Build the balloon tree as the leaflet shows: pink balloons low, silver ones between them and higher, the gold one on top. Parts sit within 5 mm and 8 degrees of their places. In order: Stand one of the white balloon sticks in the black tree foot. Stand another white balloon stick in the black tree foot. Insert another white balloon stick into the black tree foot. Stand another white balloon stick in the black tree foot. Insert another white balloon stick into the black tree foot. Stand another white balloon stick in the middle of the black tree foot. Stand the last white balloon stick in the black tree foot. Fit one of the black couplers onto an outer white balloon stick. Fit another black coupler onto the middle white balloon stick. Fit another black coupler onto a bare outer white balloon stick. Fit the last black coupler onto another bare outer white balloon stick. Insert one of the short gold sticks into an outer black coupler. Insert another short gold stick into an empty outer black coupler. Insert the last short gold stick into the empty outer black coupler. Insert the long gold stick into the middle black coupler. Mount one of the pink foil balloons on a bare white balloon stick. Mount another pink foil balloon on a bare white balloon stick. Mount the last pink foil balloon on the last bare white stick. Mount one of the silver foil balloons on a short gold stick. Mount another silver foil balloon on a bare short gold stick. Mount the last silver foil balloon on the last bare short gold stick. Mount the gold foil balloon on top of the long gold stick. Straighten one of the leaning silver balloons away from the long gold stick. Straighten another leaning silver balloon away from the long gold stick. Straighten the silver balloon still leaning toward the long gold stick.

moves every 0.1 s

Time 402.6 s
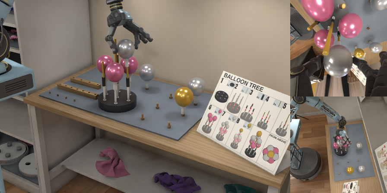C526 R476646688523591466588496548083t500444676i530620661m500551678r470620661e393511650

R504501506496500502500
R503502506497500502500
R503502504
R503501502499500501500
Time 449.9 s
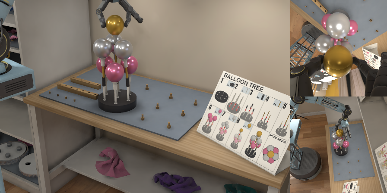C526 R463621699507591458599499515082t500445676i530623658m500550678r470618663e393508647

hold
Rm500501500r500499501
Rt500498500m500501500
Rt500498500m500502500
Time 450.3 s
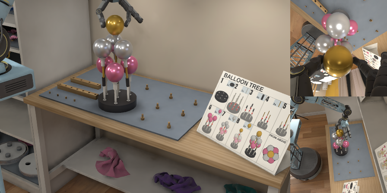C526 R463621699507591458599499515084t500443676i530623658m500551678r470618663e393508647

Rt500496500m500504500
Rm500503500
Rt500498500i500501499m500504500r500503497
Rt500501500r500505496
Rt500501500r500505495
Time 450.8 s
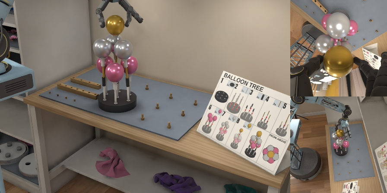C526 R463621699507591458599499515092t500441676i530623658m500556678r470619662e393508647

Ri500501499r500505496
Rr500505496
hold
Rt500499500m500501500
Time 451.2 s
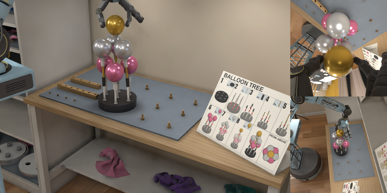C526 R463621699507591458599499515092t500441676i530624657m500556678r470623658e393508647

Rt500496500m500504500r500502498
Rt500493500m500507500
hold
hold
hold
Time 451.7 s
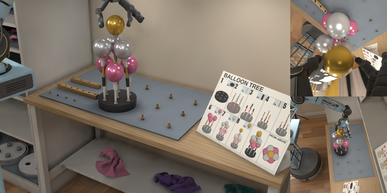C526 R463621699507591458599499515105t500435676i530624657m500563678r470625657e393508647

hold
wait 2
R500495500
R500488500
R500480500
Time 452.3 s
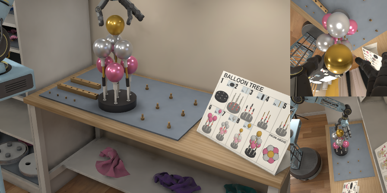C526 R463618699507591458599500515105t500434676i530624657m500563678r470625657e392508646

R500474500
R499473504500499500500
R498476509500498500500
R496490518499496500500
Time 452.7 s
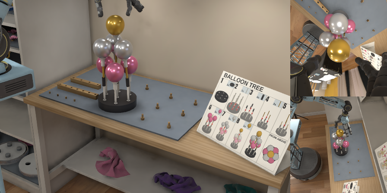C526 R462607702508591459598499517105t500434676i530624657m500563678r470625657e391506644

R494508526499494500500
R493527528499494501500
R494539525500495501500
R497543518501496500500
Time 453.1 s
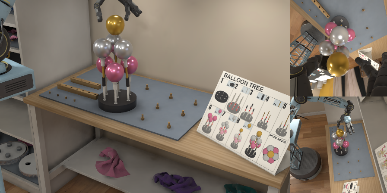C526 R459619712510590458597500525105t500434676i530624657m500563678r470625657e392512652

R498541512501497500500
R498535506501498500500
R499529503
R499521500500499500500
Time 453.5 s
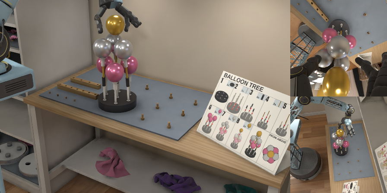C526 R459633715511590459596500527105t500434676i530624657m500563678r470625657e394517658

R500514500
R500507500
hold
hold
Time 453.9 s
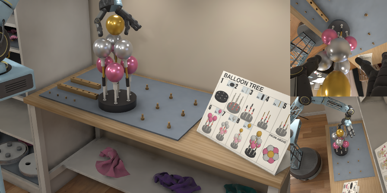C526 R459635715512590459596500528105t500434676i530624657m500563678r470625657e394519659

R500500500
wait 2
R500501500t500503500
R500505500501500498500t500507500m500497500
R500511500502500496500t500507500m500493500
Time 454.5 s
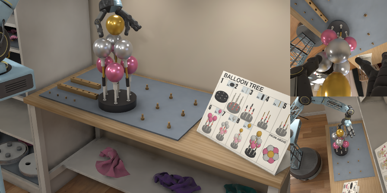C526 R459636715512591459596499528103t500437676i530624657m500563678r470625657e394519659

R499514499503500494500t500504500m500490500
R499515499503500494500m500495500
R500515500502500495500m500495500
R500517500t500501500
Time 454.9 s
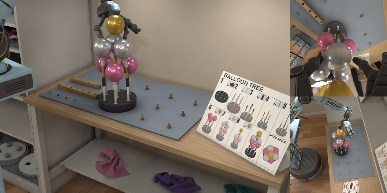C526 R459643715520591463596491527091t500440676i530624657m500554678r470625657e391518660

R500514500t500503500
R500509500t500504500
R500504500t500504500
Rt500501500i500499501m500496500r500499501
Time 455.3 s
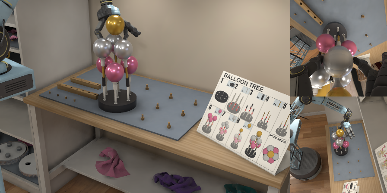C526 R459647715520591463596490528086t500443676i530624657m500553678r470625657e391520662

Rt500504500i500494505m500491499r500493506
Ri500493506
Rt500505500i500492506m500492500r500493506
Ri500492506m500495500r500492506
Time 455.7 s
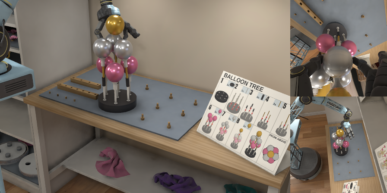C526 R459647715520591463596491528083t500443676i530617663m500550678r470618663e391520662

Rt500503500i500492506m500497500r500493505
Rt500502500m500498500r500496503
R501499499501500500500t500501500i500499501
R502498498501500501500i500503498m500499500r500502498
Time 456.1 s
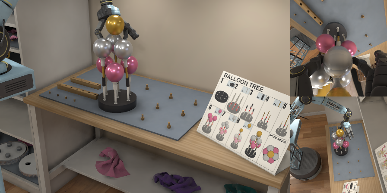C526 R459647715520591463596490527083t500444676i530611667m500550678r470613667e391520661

R503497496502500502500i500506496r500504497
R504498495503500503500i500506495r500505496
R504499495502500503500i500506496m500499500r500506496
R504500499500500503500i500504496r500504496
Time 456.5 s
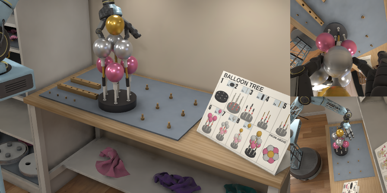C526 R460646713517592466596493527083t500444676i530617663m500550678r470618663e393518659

R504500504498500503500t500501500i500504497r500503497
R505500507496500503500t500500499r500502498
R505501507496500503500t500500499i500502498r500503498
R504501507496500503500t500501500i500501499
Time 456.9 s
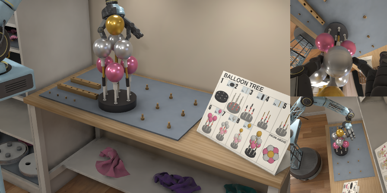C526 R462646716512591461596499528084t500443675i530621660m500550678r470622659e397522662

R504502505497500502500t500500501
R503502504498500501500
R502501502
R501500501499500500500t500501500r500500499
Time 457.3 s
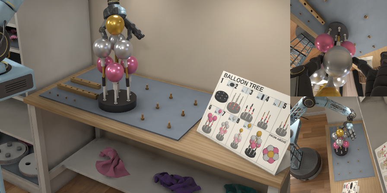C526 R463647718511590459596501528084t500443676i530622659m500550678r470622659e398526664

Rt500502500i500499501m500497500r500499500
Rt500503500i500496503m500496500r500497502
Ri500494505r500496504
R500500500t500502500m500498500r500497503
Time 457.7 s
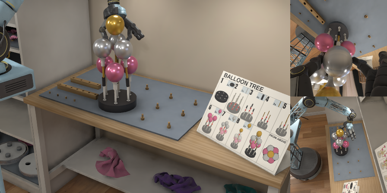C526 R463647717511590458596501528083t500443676i530618662m500549678r470619661e399526665

R501500500r500497503
Rt500501500i500501500m500499500r500499500
R501500500i500502498r500500499
Ri500503498r500502498
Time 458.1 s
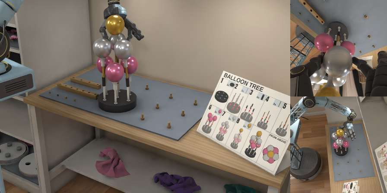C526 R464647718511590458596501528083t500443676i530618663m500550678r470617663e399527665

Ri500502498m500499500r500503498
Ri500503498r500503498
hold
Rt500501500i500502498m500499500r500499500
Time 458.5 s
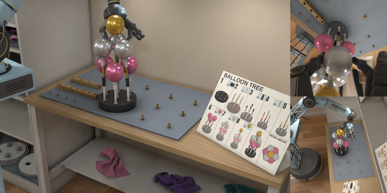C526 R464647718511590458596501528083t500443676i530619662m500550678r470620661e399527665

Rt500499500i500501499m500501500r500498501
hold
Rt500498500m500501500
Rt500498500m500502500
Rt500497500m500503500
hold
Ri500504496m500504500r500502498
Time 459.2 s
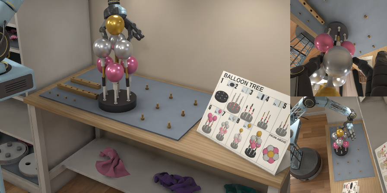C526 R464647718511590458596501528089t500440676i530617663m500553678r470618662e399527665

Rt500500499i500505496m500504500r500504497
Rt500501500r500505497
Ri500508493
Rt500501500i500505495r500502498
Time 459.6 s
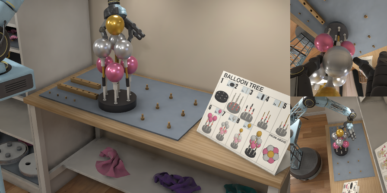C526 R464647718511590458596501528092t500441676i530621660m500556678r470624658e399527665

hold
Ri500503497r500501499
Rt500498500i500503497m500502500
Rt500494500i500503497m500506500
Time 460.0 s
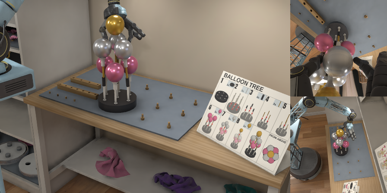C526 R464647718511590458596501528092t500441676i530621660m500557678r470625657e399527665

Rt500493500i500503497m500507500
Ri500503497
Ri500503497
hold
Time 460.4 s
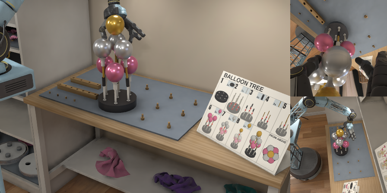C526 R464647718511590458596501528105t500435676i530618662m500563678r470625657e399527665

Ri500503497
Ri500507494
R500498500i500507494
R500491500
R500483500
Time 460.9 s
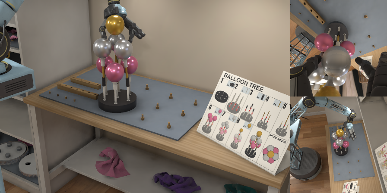C526 R464647718511590458596501528105t500435676i530623659m500563678r470625657e398526664

R500478500501501500500
R500479500501504501500
R501484500503509501500
R503489500504513501500
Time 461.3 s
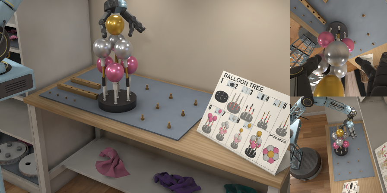C526 R464638718508591460598501522105t500435676i530625657m500563678r470625657e398523662

R503492499505517501500
R504493500505518500500e510498492
R505493501505519500500
R506492499505519500500
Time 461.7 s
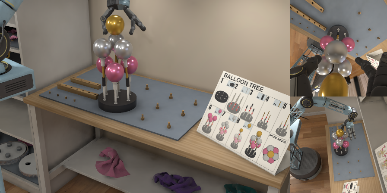C526 R465635718498594465600501497105t500435676i530625657m500563678r470625657e402522659

R507493498504519499500
R508494497504519499500
R509494497504519499500
R510494496504519499500
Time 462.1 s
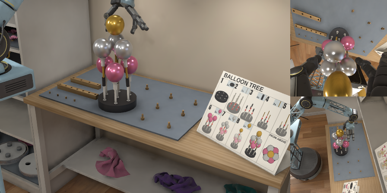C526 R467632718491596472596501473105t500435676i530625657m500563678r470625657e404521656

R510494495503519499500
R511495493502519499500
R512495491502519499500
R512496490502519498500
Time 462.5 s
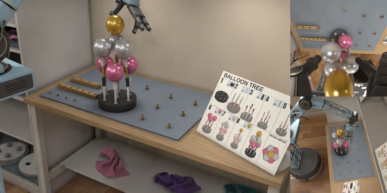C526 R472630715486597479583501444105t500435676i530625657m500563678r470625657e406520654

R511496490502518498500
R511497489501518499500
R512498487501519499500
R512498485501520499500
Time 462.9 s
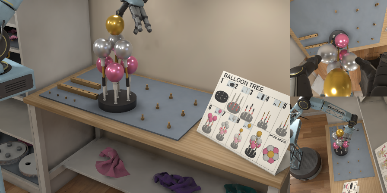C526 R477629711483597485565500424105t500435676i530625657m500563678r470625657e407519651

R511498484500519500500
R509499485500519500500
R509500484500519500500
R507500482500519500500
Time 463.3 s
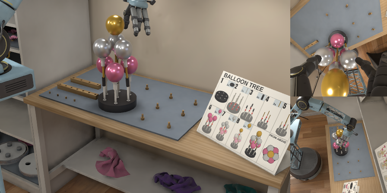C526 R481628705480597491541500409105t500435676i530625657m500563678r470625657e409517649

R506499481500519501500
R504501481500519502500
R502502482499519502500
R499502481499518502500
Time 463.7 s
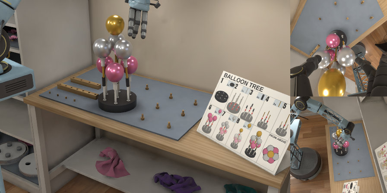C526 R483629697476597497514500401105t500435676i530625657m500563678r470625657e409515645

R495502482500518503500
R492503482500519504500
R489504483500519505500
R486505485501517506500
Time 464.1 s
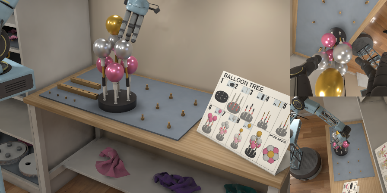C526 R480630690471596504487500401105t500435676i530625657m500563678r470625657e408512641

R485506488502516507500
R486507490502514507500
R490507494502511507500
R493507497502508507500
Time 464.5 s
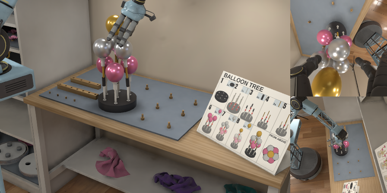C526 R475632686465593512469500405105t500435676i530625657m500563678r470625657e409510638

R497507499
R499509499
R499506501500500501500
hold
